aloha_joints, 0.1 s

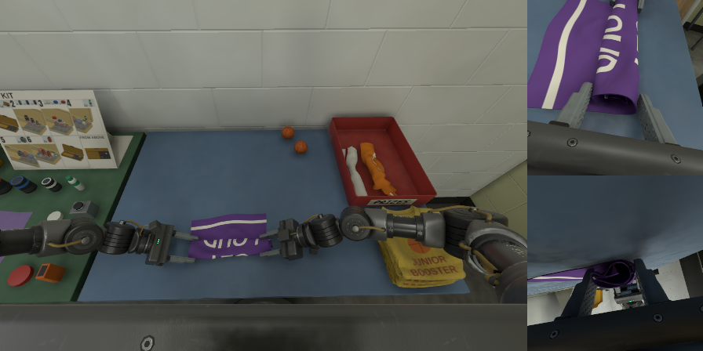R joints 42 34 -93 104 -20 -5 -142, 342 -3 817, -2 83 -56, -100 -3 0, 48. L joints 48 61 -106 104 -11 19 -150, 331 227 817, 2 -83 -56, -100 -3 0, 58. Torso joints 823. Base. Head 0 54. Camera 123 0 1509, 58 0 -81, 0 -100 0
[0.838, 1.071, -1.846, 1.816, -0.198, 0.328, -2.618, 0.52, 0.730, 0.600, -1.620, 1.815, -0.356, -0.092, -2.487, 0.43, 0.823, 0.000, 0.000, 0.000, -0.001, 0.949]

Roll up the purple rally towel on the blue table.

[0.838, 1.071, -1.846, 1.817, -0.198, 0.328, -2.618, 0.52, 0.730, 0.600, -1.620, 1.815, -0.356, -0.092, -2.487, 0.43, 0.823, 0.000, 0.000, 0.000, -0.002, 0.949]
